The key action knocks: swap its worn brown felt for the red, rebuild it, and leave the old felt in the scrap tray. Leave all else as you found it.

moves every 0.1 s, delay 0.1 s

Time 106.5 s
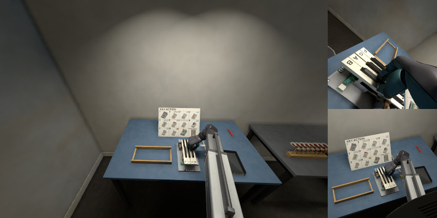C534 R559691392500600500400500499009t515535622i524558622m506559623r491532578l481532570e580639372

Rt501512496i499496499m500494498r500499496l502500497
Rt501513496i499494499m500494498l502499496
Rr500499496l502500496
Rm499494497r500499496l502499496
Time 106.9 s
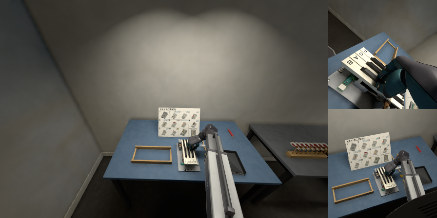C534 R559691392500600500400500500007t515536622i524558622m507558623r491531575l483531567e580639372

Rr500499496l501499496
Rr500499496l501499496
Rr500499496l501499496
Rr500499496l501500497
Rr500499496
Rr500499496l500501499
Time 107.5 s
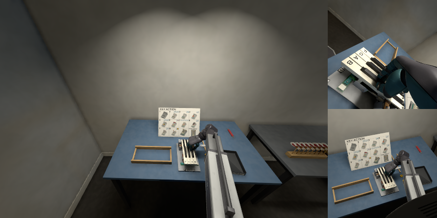C534 R559691392500600500400500500007t515536622i524558622m506558623r492529569l484530559e580639372

hold
Rr500500497l501500503
Rr500500497l501500503
hold
Rl501500503
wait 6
R500495501
R500489501
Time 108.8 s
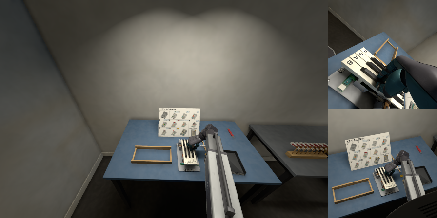C534 R559691392500600500400500500007t515536622i524558622m506558623r492528567l484530559e580639372

R500484501
R500482501
R500478500
R501477500
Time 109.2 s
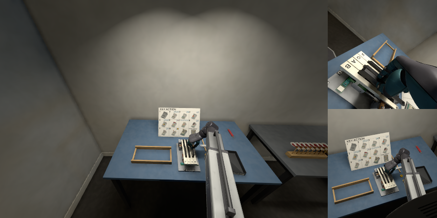C534 R559684392500600500400500500007t515536622i524558622m506558623r492528567l484530559e580634372

R501482501
R500489501
R500495501
hold
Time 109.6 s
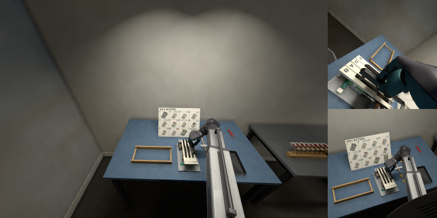C534 R559677392500600500400500500007t515536622i524558622m506558623r492528567l484530559e580627372

hold
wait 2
R495494501
R487489501
R473491501
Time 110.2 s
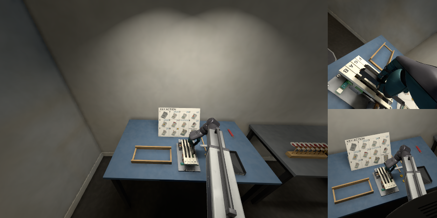C534 R558676392500600500400500500007t515536622i524558622m506558623r492528567l484530559e580626372

R460497501
R449500501500500499500
R446500501
R445500501500501500500
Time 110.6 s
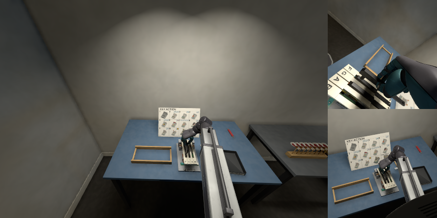C534 R543674392501600500400501499007t515536622i524558622m506558623r492528567l484530559e566624372

R445500501
R444500501
R444500501500500500500
R444500501
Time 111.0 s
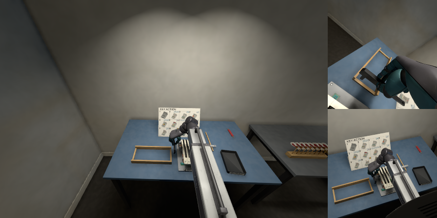C534 R519674393502600500400502500007t515536622i524558622m506558623r492528567l484530559e547624372

R445500502
R445500502
R445500502499501500500
R444500501
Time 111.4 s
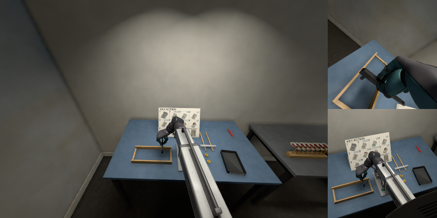C534 R496674393502600500400502500007t515536622i524558622m506558623r492528567l484530559e527624373

R444500502
R445500501
R446500502
R445500502
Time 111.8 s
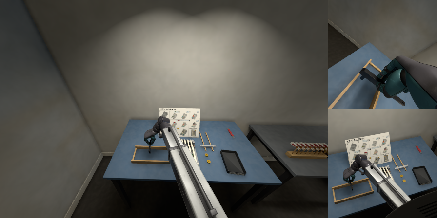C534 R471674389503600499400503500007t515536622i524558622m506558623r492528567l484530559e505624370

R446502502500500500500
R451512501
R459523501
R475533501500501501500
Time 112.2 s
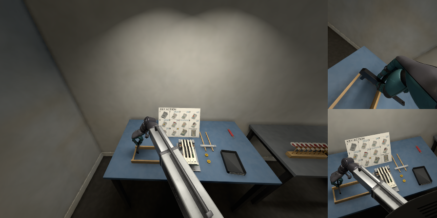C534 R448675389504600499400504500007t515536622i524558622m506558623r492528567l484530559e486625372

R491536501
R501529501
R502518501
R502508501
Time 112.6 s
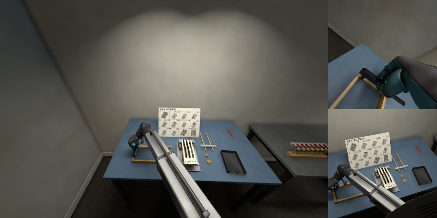C534 R441689389504600498400504501007t515536622i524558622m506558623r492528567l484530559e480637372

hold
hold
hold
hold
R501506501
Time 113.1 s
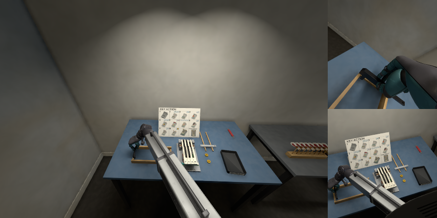C534 R442691389503600499400503501007t515536622i524558622m506558623r492528567l484530559e480638372

R501513501
R501518501
R501518501
R501515501
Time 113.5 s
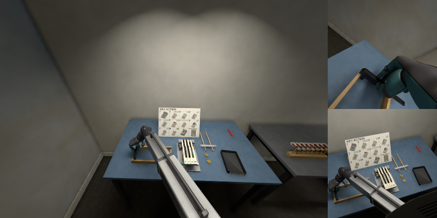C534 R442697389503600498400503501007t515536622i524558622m506558623r492528567l484530559e480642372

R501509501
R501504500
hold
hold
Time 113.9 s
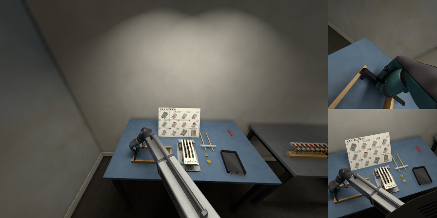C534 R442700390503600499400503501006t515536622i524558622m506558623r492528567l484530559e480646372

hold
Rt501506498i500498499m500497499r500500498l500500502
Rt500501500i500501500m500501500r500500499l501500500
R501502501t500499500r499500500l501500500
Rm500501500r499500500l501500500
Rt500499500i500501500m500501500r500500499
R501500500t500499500m500501500r500500499
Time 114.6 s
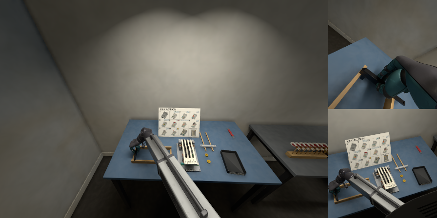C534 R442701390503600499400503501010t514534622i524559622m506559623r492528568l484530559e480647372

Rt500496500i500505501m500504500
Ri500504501
Rm500503500r500501503l500500502
Rt500499500l499501507
Ri500501500m500501500l499501507
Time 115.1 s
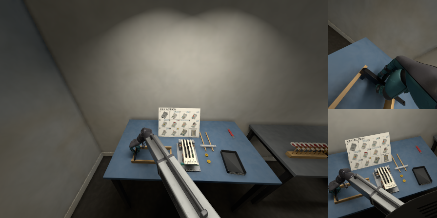C534 R442701389503600499400503501018t514531622i524563623m506563623r492529569l483530560e480647372

Rr499501503
Rr499501503
Rt501501500r499501503l501501502
Rr500501503l501501502
Rr500501503l500501502
R501498501t500502500i500498500m500498500r500501503l500501504
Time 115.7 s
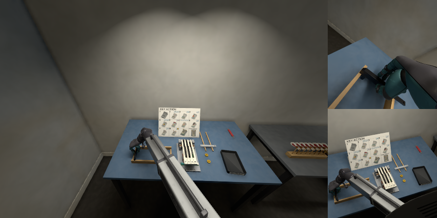C534 R442701389503600499400503501018t515531622i524564623m506564623r492531575l482531567e480647372

R501490501t500505498i500496499m500498499r500500501l500501503
R502480500t500502500i500498500m500499500r500500501
R505466500
R511459501
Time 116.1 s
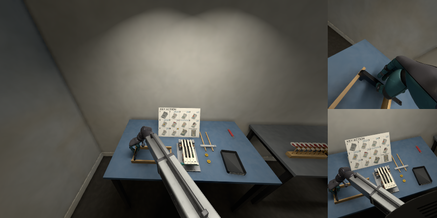C534 R442695389503600499400503501013t515534622i524561623m506562623r492531578l482532570e480643372

R529469501t500499500
R546485500499499501500
R556495500
R559499500500500501500
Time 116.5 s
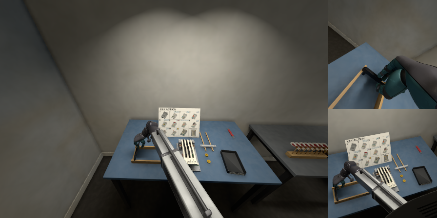C534 R456684389502600498400502501014t515533622i524562623m506563623r492531578l482532570e490633371

R559500500
R559500500
R558500500500499500500
R559501499
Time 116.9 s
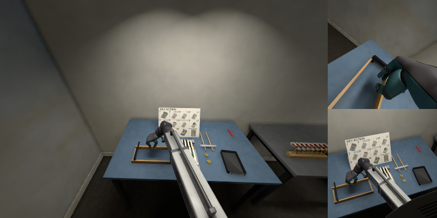C534 R480684389501600499400501501014t515533622i524562623m506563623r492531578l482532570e511633369

R560501500
R560500500
R559500500
R559501500500499500500
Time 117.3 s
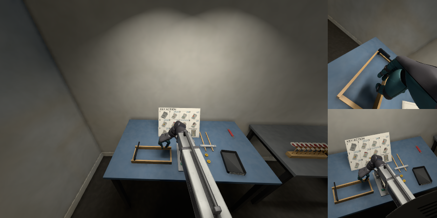C534 R506684393501600499400501501014t515533622i524562623m506563623r492531578l482532570e533633372

R559501500
R559501500
R559500500
R557501500
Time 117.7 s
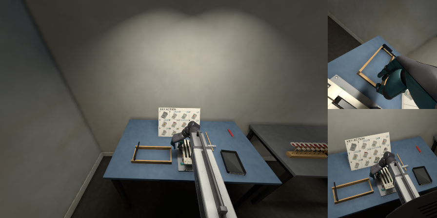C534 R530684392500600500400500500014t515533622i524562623m506563623r492531578l482532570e554633372

R553501500500499500500
R545501501
R530503501
R517506501
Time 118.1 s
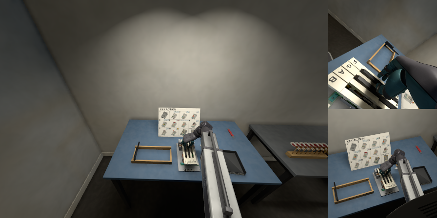C534 R550684392499600500400499499014t515533622i524562623m506563623r492531578l482532570e571633372

R507505501
hold
hold
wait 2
R501507500
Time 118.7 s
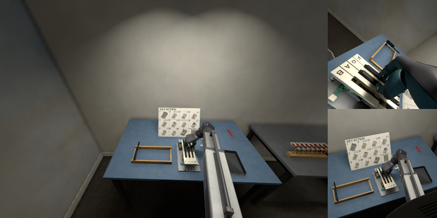C534 R552685392500600500400500499014t515533622i524562623m506563623r492531578l482532570e575634372

R501513500500501500500
R501514501
R500511501
hold
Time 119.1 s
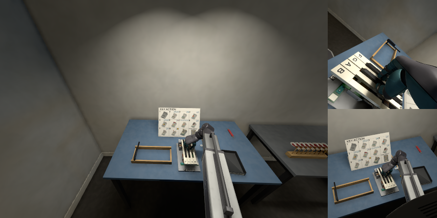C534 R553689392500600500400500500014t515533622i524562623m506563623r492531578l482532570e575638372

R500502500
hold
hold
R501500501t500501500i500498499m500499500
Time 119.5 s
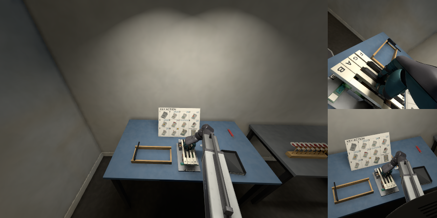C534 R552691392500600500400500500014t515533622i524562623m506562623r492531578l482532570e575639372

Rt500505500i500495499m500495500
Ri500497499
R500501501t500504500i500499500m500495500
Rt500501500i500503501m500499500
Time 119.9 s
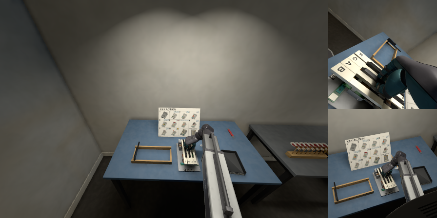C534 R553691392500600500400500500009t515535622i524559622m506559623r492531578l482532570e575639372

Rt501506498i499501500m500498499r500500498l501500500
Rt501510496i499498500m500496498r500499496l501499497
Rt501512495i499496499m500494497l502499496
Rt501510496r500499496
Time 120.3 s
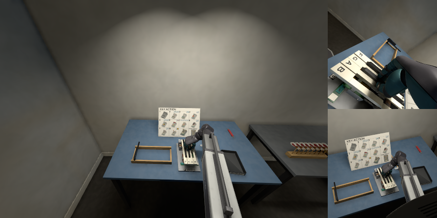C534 R552691392500600500400500500008t515537622i523561622m506559623r492531577l482532569e575639372

Ri499495499m499492497r500499496l502500496
Rr500499496l501499496
Rt501510496r500499496l501499496
Ri500496499r500499496l501499496
